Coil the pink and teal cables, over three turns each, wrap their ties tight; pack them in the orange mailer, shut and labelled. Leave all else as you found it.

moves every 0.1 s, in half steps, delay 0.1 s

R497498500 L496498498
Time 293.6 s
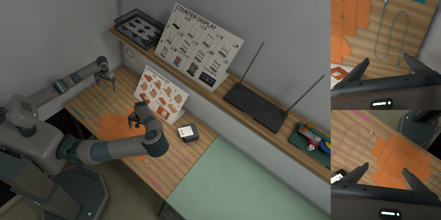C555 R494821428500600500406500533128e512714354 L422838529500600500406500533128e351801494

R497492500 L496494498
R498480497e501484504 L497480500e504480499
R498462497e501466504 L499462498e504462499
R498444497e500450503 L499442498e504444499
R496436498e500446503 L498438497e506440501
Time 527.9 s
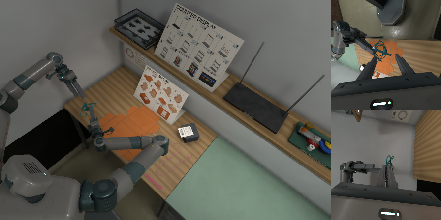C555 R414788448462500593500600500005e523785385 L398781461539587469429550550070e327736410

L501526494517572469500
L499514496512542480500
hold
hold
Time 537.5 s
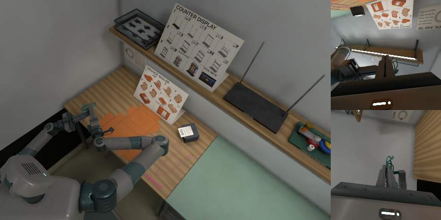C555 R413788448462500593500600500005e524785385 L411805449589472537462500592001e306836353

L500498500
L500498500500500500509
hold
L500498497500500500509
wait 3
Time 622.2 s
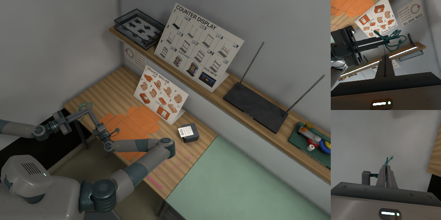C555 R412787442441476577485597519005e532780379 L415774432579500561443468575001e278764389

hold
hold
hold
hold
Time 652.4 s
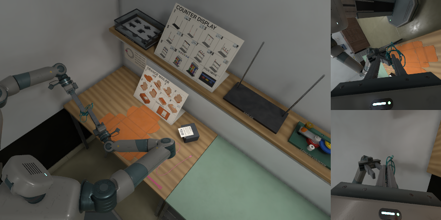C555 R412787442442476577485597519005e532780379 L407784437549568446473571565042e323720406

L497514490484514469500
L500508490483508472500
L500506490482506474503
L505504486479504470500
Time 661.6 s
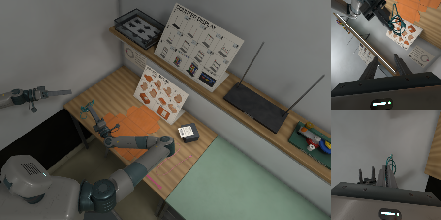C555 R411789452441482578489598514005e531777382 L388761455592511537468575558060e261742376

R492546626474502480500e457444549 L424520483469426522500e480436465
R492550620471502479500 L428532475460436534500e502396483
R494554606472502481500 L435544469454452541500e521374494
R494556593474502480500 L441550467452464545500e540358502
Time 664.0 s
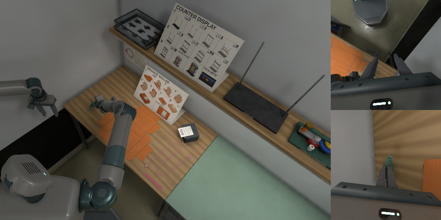C555 R405850504457567561538574445005e473748412 L357794432501600500400501499060e288704387

R503500498
hold
hold
L500498497
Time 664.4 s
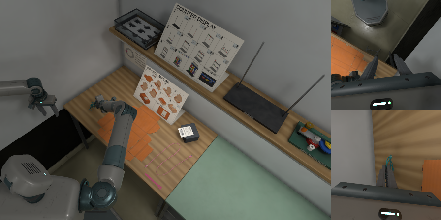C555 R405850504457567561538574445005e474748412 L358794433501600500400501499060e289704387

R497500500504498502500
R489506509515498509500
R482514516524500517500
R485522519530500522500
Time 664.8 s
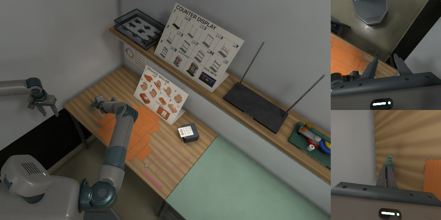C555 R404851505455563563537577448005e475751412 L358794433501600500400501499060e289704387

R497528512529500521500
R513536500521502514500
R520536487
R520536474
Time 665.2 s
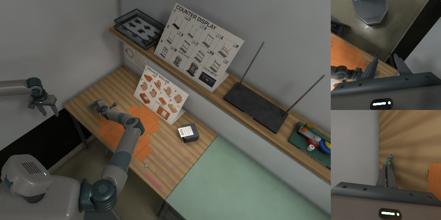C555 R403857507450549571528587460005e485775406 L358794433501600500400501499060e289704387

R520532467500500500500
R523530464495500496500
R523526467492498496500e507486502
R519522472491500495500e498476507
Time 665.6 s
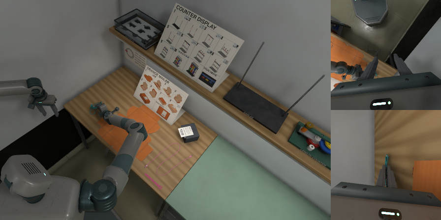C555 R407863502450550571529587459005e491782403 L358794433501600500400501499060e289704387

R516516478492500493500
R509508485
hold
hold
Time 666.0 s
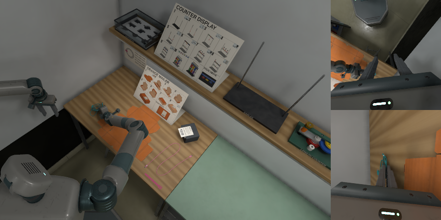C555 R409866498452554569531584456005e491778404 L358794433501600500400501499060e289704387

hold
hold
hold
hold
R499496498
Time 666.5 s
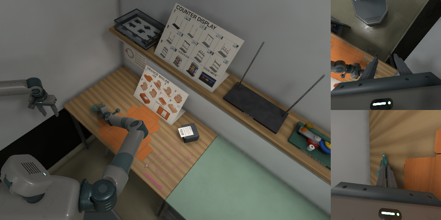C555 R409866498452554569531584456005e491778404 L358794433501600500400501499060e289704387

hold
hold
R502496499
hold
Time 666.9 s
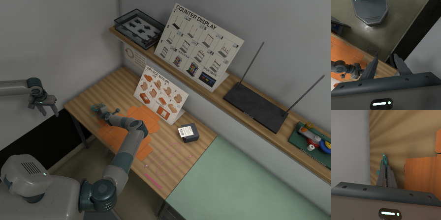C555 R409865498452554569531584456005e491778404 L358794433501600500400501499060e289704387

R502496499498500501511
R500496497496500498500
R500494497495500496500
R500496497492500493500
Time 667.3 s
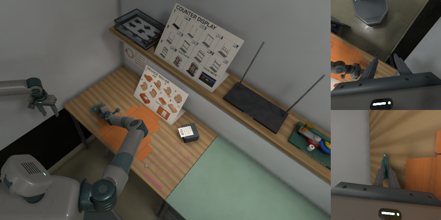C555 R409865498452555568532583455016e491777404 L358794433501600500400501499060e289704387

R500494497491500495500
R506492488489500493500
R517492476489500493500
R524490466491500492500
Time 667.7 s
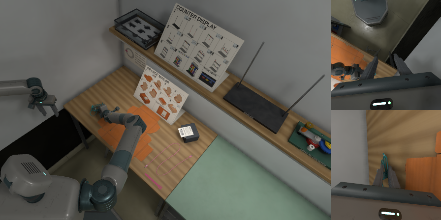C555 R409865497454560565534580450016e488770407 L358794433501600500400501499060e289704387

R529486459491500492500
R534466453492500493500
R537446450494500495500
R529448459
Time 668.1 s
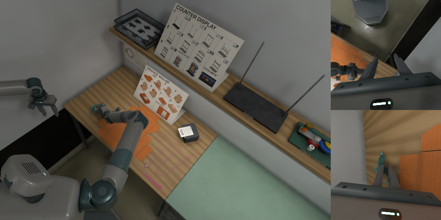C555 R414861491457565562538576447016e490760408 L358794433501600500400501499060e289704387

R516468475
hold
hold
hold
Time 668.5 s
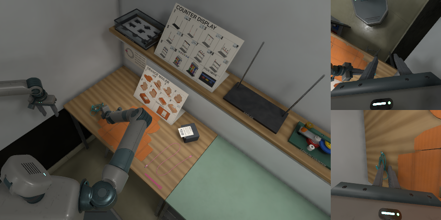C555 R417856487457567561538575446016e494751407 L358794433501600500400501499060e289704387

hold
hold
R504450492
R509410485498504501514
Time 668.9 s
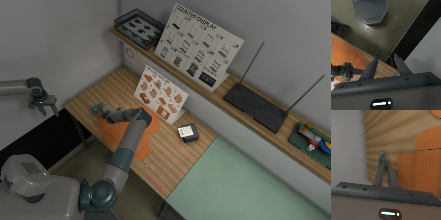C555 R417856487457567561538575446016e494751407 L358794433501600500400501499060e289704387

R512396480495524509500e521422491
R514418469489546519500e529460488
R520432451484562522500e545492483
R528430435479566522500e558504477
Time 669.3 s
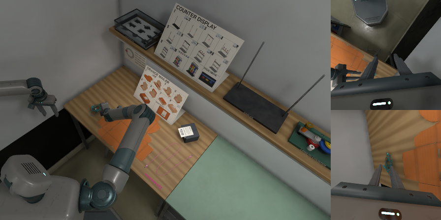C555 R419841483463566565524575438030e498740406 L358794432501600500400501499060e289704387

R539420414474564518500e554478475
R546414396468560515500
R549410383464556513500
R550410375462552510500
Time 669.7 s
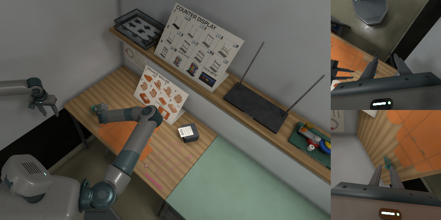C555 R425827469480573565489564424030e508736401 L358794433501600500400501499060e289704387

R552416371458546508500e532406463
R554420371454542506500e528404458
R553430375450536504500
R550440382448532502500
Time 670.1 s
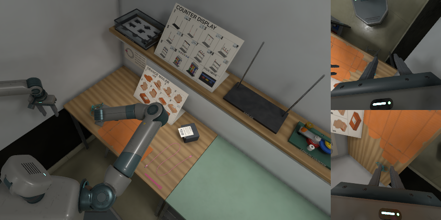C555 R434813447492587549464543417030e514721395 L358794433501600500400501499060e289704387

R543454396446524499500
R535466412448518498500
R520480444463512498500
R509490473479506499500
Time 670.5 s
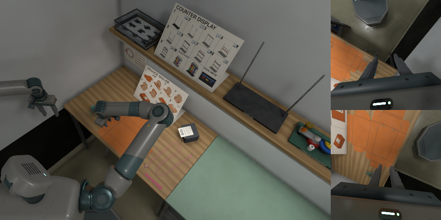C555 R442805429497598522452518414030e519711388 L358794433501600500400501499060e289704387

hold
hold
hold
hold
